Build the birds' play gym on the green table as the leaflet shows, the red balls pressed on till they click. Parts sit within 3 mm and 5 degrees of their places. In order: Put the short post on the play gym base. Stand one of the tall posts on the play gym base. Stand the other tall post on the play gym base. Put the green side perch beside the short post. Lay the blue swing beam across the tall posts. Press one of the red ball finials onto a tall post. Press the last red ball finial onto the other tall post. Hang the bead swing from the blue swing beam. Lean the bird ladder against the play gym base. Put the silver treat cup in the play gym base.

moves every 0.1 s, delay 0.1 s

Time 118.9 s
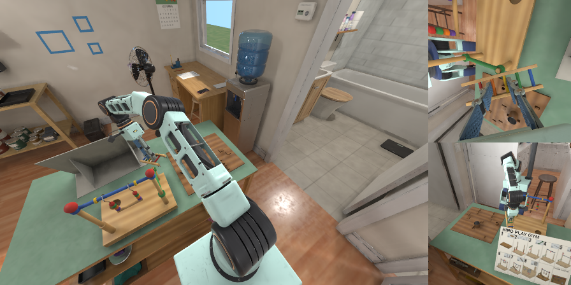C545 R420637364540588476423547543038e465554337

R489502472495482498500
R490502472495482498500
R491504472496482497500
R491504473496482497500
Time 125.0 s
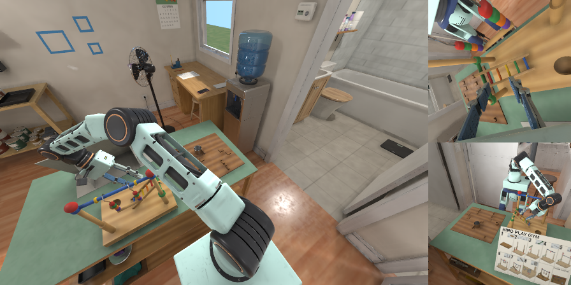C545 R409641338556583503421555471053e449553321

R525483543504516508500
R529488543504516508500
R531492544505516508516
R531496541505515507500
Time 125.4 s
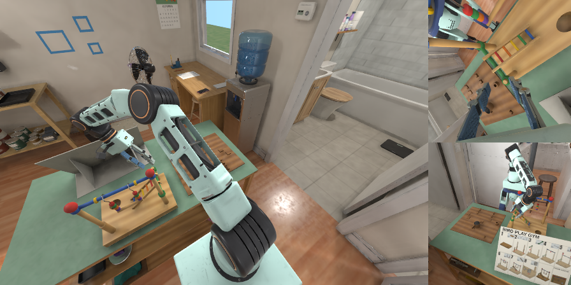C545 R420634356545589496411545495053e464543329

R532499540504516507500
R534502541504516508500
R535503542505516508500
R534506539505515508500e534494512
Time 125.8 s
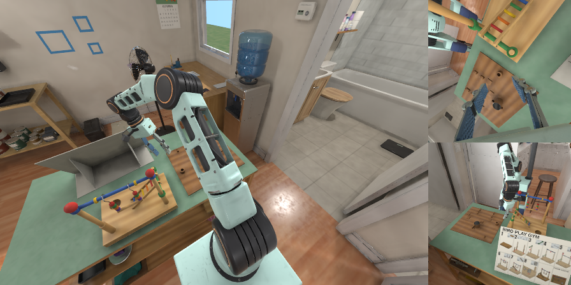C545 R435634374533594493408534520069e478537334

R534508538505515508500
R536511538504516508500
R536513537504516508500
R536516537505516508500
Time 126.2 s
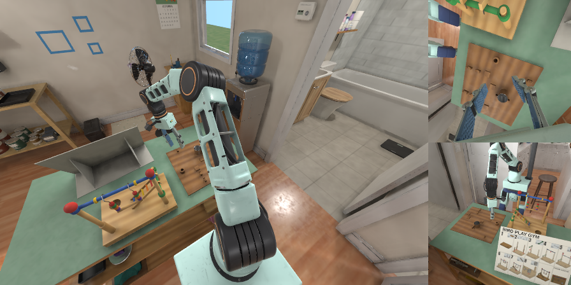C545 R450638391520598493412521543069e493535340

R535518535505516508500
R533520532505515508500
R530522529505514507500
R526523523504512506500
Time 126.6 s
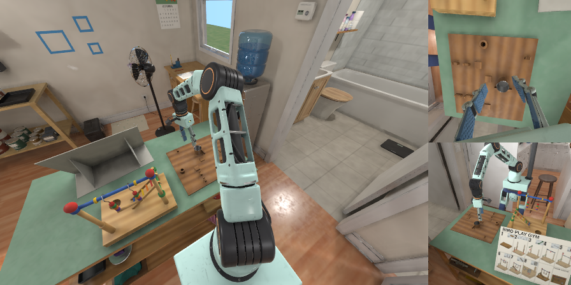C545 R465647406507600496423508564069e505537344

R519522517503510505500
R512518511502506503500
R507514506502503502500
R503509503
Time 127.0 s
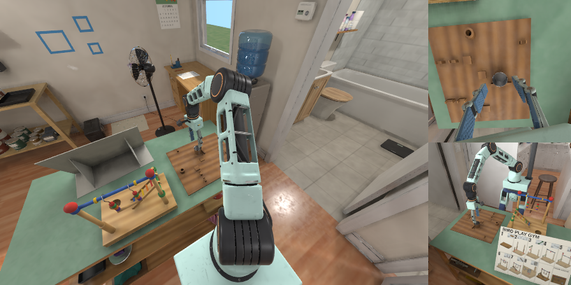C545 R472655412500600499432501573069e511541347

R501505501
hold
hold
hold
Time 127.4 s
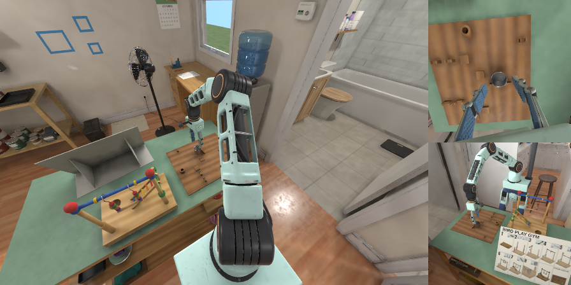C545 R473657413500600500432500573069e512542348

R500510499
R501521499
R501526499499500499500
R500524500
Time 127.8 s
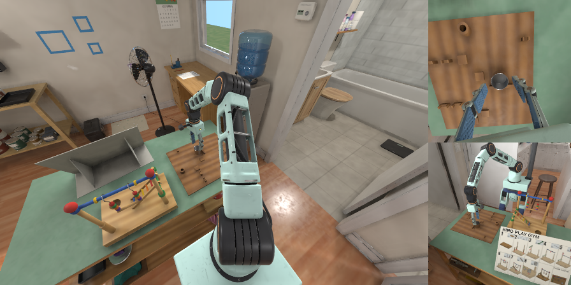C545 R473663413500600500432500573069e511544349

R500520500500500500500
R500514500
R500507500
hold
